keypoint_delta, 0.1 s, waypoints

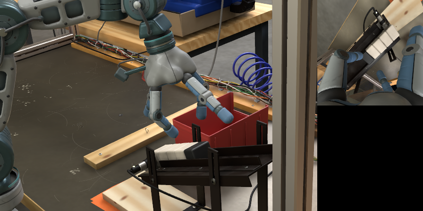R 10 505 972, 23 96 -13, 73 -8 68, 62, tips 0 -40 157, 124 0 138, 0 41 157, -124 0 138. Camera 793, -4 43 90, 100 9 0

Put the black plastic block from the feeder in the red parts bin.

R516535492483494485494506487t500500500i499500500m500500500r501500500
